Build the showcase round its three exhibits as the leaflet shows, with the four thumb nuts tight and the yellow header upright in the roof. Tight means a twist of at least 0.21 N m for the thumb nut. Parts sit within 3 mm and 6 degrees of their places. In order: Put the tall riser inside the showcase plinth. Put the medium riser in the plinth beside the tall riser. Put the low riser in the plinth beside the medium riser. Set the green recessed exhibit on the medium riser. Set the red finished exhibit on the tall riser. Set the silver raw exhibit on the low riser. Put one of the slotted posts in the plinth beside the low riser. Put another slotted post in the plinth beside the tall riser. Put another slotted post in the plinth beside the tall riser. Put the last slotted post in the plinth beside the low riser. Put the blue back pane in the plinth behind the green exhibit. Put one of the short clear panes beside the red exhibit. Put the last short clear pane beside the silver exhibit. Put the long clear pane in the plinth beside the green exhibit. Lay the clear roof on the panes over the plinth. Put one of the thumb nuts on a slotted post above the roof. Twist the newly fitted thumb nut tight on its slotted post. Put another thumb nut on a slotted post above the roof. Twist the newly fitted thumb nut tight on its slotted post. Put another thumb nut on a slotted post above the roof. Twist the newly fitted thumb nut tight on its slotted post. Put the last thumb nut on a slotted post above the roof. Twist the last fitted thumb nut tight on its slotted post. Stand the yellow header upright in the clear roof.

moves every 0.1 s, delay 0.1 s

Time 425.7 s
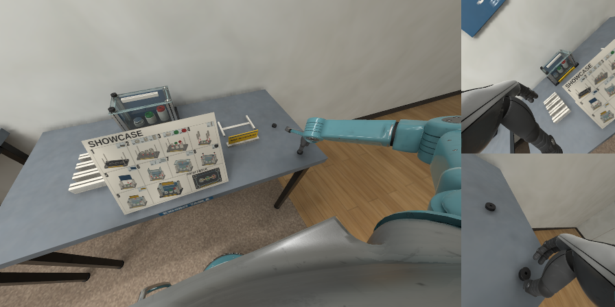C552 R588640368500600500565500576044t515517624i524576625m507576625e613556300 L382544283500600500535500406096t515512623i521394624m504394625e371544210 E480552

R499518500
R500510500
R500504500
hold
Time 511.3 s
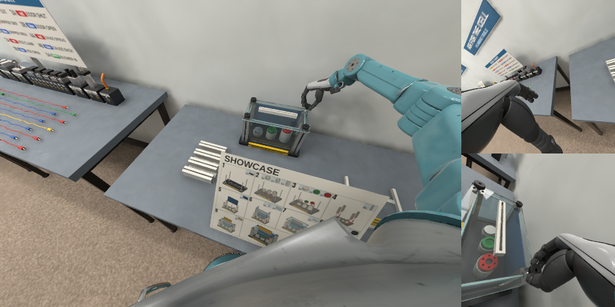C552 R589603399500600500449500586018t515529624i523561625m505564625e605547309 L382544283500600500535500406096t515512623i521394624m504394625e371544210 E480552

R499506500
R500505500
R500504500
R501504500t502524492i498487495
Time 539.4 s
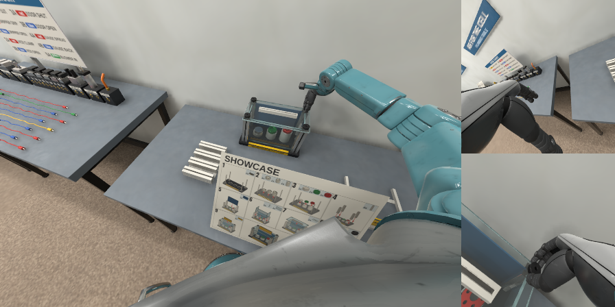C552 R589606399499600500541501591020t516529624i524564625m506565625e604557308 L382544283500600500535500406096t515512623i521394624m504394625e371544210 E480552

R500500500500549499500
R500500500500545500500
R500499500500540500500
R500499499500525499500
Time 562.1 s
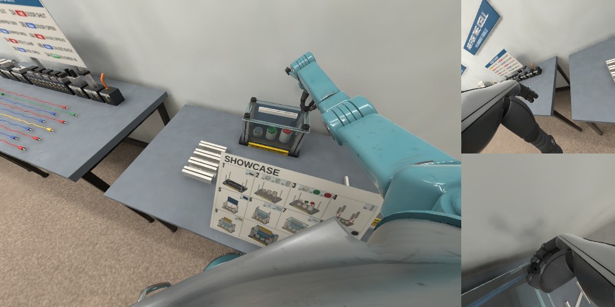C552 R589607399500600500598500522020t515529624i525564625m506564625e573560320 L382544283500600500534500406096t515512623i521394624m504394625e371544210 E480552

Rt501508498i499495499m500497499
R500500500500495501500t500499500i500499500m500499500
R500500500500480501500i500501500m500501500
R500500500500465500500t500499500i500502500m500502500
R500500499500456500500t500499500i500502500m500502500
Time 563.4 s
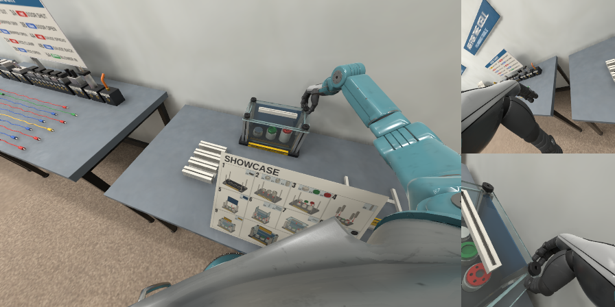C552 R590607399501600499484501599035t515522624i524572626m506572625e602566305 L382544283500600500535500406096t515512623i521394624m504394625e371544210 E480552

R500499501501477501500
hold
R500500500500499500500
R500500500
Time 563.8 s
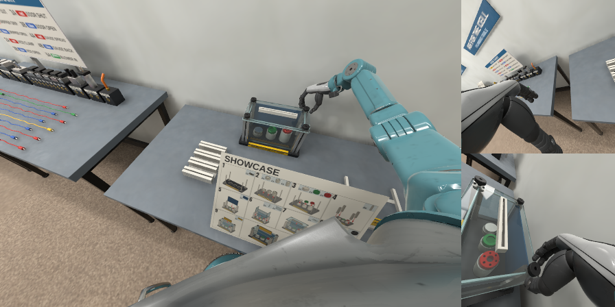C552 R590607399500600500449500586036t515522624i524572626m507572625e598562309 L382544283500600500535500406096t515512623i521394624m504394625e371544210 E480552

Ri500497500m500499500
Rt500506501i500493500m500493500
Rt500510501m500490500
Rt500506500i500493499m500495500
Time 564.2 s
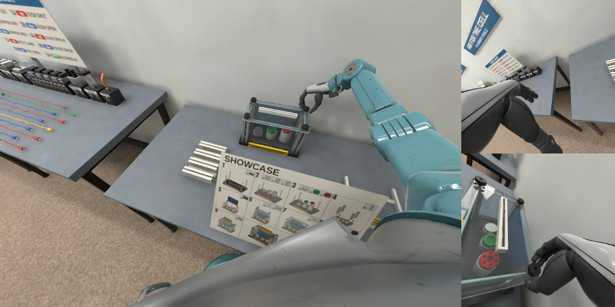C552 R590607399500600500449500586029t515524624i524568626m507569625e598562309 L382544283500600500534500406096t515512623i521394624m504394625e371544210 E480552

R500500500500501500500t500505500m499500500
Rt500504499i499496499m499497499
R501500500500501500500t501511497i499494499m500494498
R500500500500503500500t501512496i499493498m500493497
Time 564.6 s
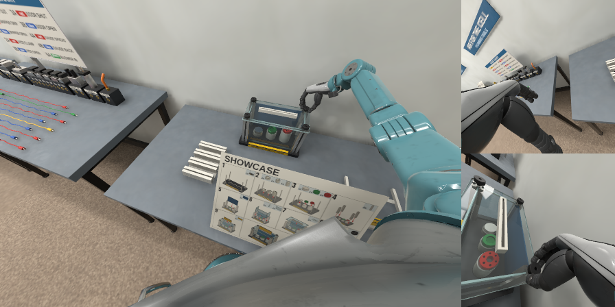C552 R590607399500600500450500586022t515528625i524565626m506566625e598563309 L382544283500600500534500406096t515512623i521394624m504394625e371544210 E480552

R500500500500506500500t501513496i499492498m500492497
R500501499500518500500
R500500499499534500500m500493498e506518487
R500500499499545500500
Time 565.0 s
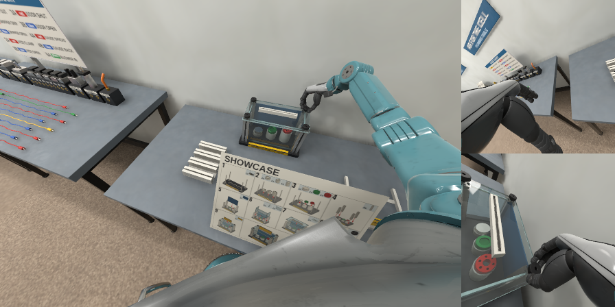C552 R590607399500600500467500594020t515530624i525564625m506565625e600564307 L382544283500600500535500406096t515512623i521394624m504394625e371544210 E480552

R500500500500550500500t502514496i498491498m500492497
R500500500500551500500t502516496m499491497
R500500500500551500500t502518495i498490497m499490497
R499500500500551499500
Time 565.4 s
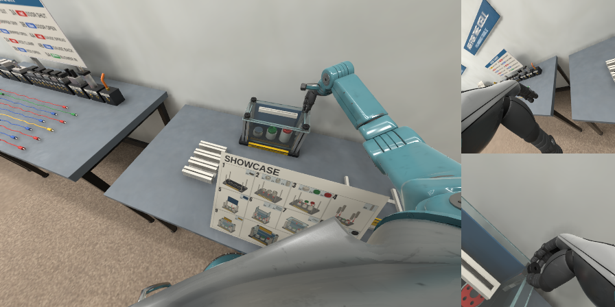C552 R589606399499600500536500593020t515530624i524564626m506565625e598570306 L382544283500600500535500406096t515512623i521394624m504394625e371544210 E480552

R500500500500550499500t501516495m500492497
R500500500500547500500t501515495i498491497
R500500500500543500500t501514496i498492498m500493497
R499500500500537499500t501510497i499495498m500496498
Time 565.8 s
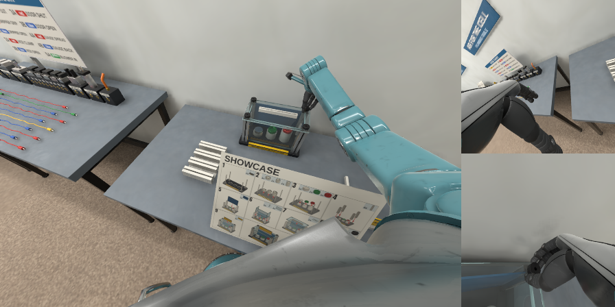C552 R589606400499600500588501548020t515529624i524564625m506564625e583569314 L382544283500600500535500406096t515512623i521394624m504394625e371544210 E480552

R499500499500523499500t501512497i499494498m500495498
Rt501514496i499493498m500494498
Rt501516495i498491497m500492497
Rt501517495i498490498m499491497
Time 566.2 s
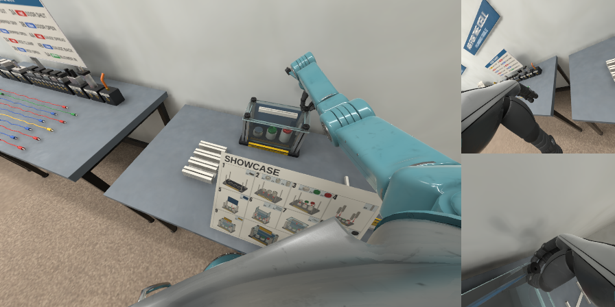C552 R589606399500600500598500522020t516529624i525564625m507565625e572562320 L382544283500600500534500406096t515512623i521394624m504394625e371544210 E480552

R500500500i498490497
Rt501517495
hold
Rt500509498i499495499m500496499
R500500500500498501500t500501500i500500501m501500500
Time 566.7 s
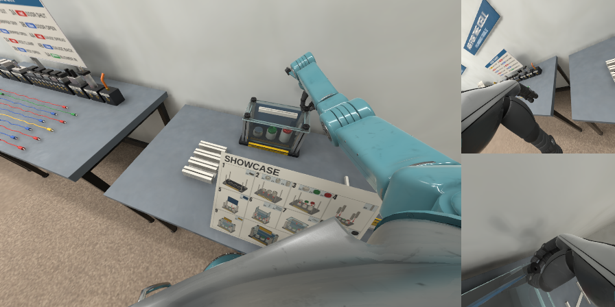C552 R589606400500600500598499522020t516529624i524564625m506564625e572562320 L382544283500600500535500406096t515512623i521394624m504394625e371544210 E480552

R500500500500488501500t500499500i500501500m500501500
R500500500500473500500t500499500i500502500m500502500
R500501499500461500500t500498499i500502499m500502499
R500501499500453500500t500497500i500503500m500503500
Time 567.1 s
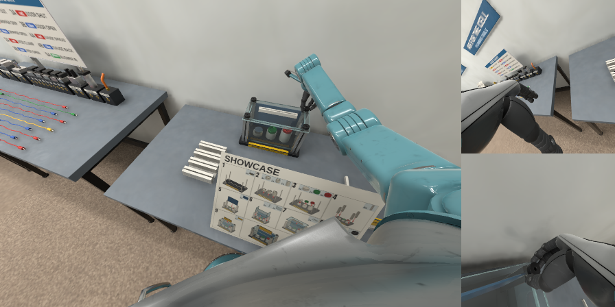C552 R589606400500600500589500546024t516527625i524566626m506566626e578566317 L382544283500600500534500406096t515512623i521394624m504394625e371544210 E480552

R500500500500449500500t499493500i500506500m500507500e545508475
R500499500500448501500t499495500m500505500
R501499500499448501500i499503500
R501499500500448501500
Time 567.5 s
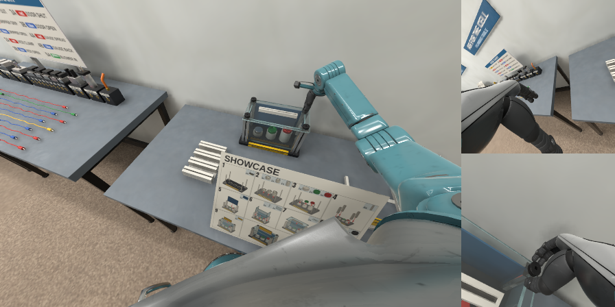C552 R589607399501600500537500593035t515522624i524572626m506572625e595571307 L382544283500600500534500406096t515512623i521394624m504394625e371544210 E480552

R501499500501448501500
R501500500501450501500
R501499501500454501500
R500499502500470501500
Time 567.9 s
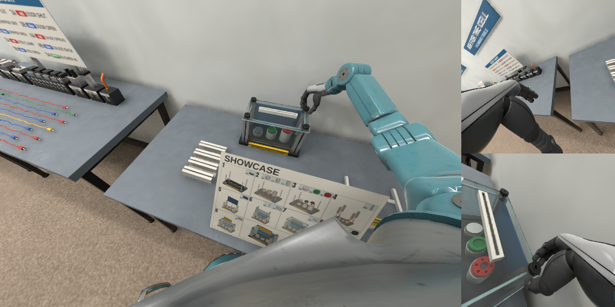C552 R590607399501600500465501594036t515521624i524572626m506572625e600567306 L382544283500600500534500406096t515512623i521394624m504394625e371544211 E480552

R499499501
R500500500500498500500
hold
R500500500500500500500
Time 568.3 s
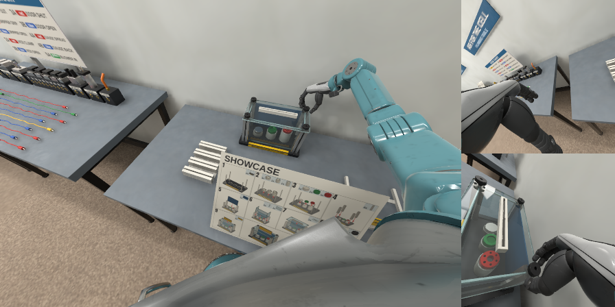C552 R590606399500600500449500586036t515521624i524572626m506572625e597563310 L382544283500600500535500406096t515512623i521394624m504394625e371544211 E480552

Rt500505500i500493499m500495500
Rm500490500
Rt500505500i500494500m500495500
R500501500500501500500t500504500i500496500m500495500
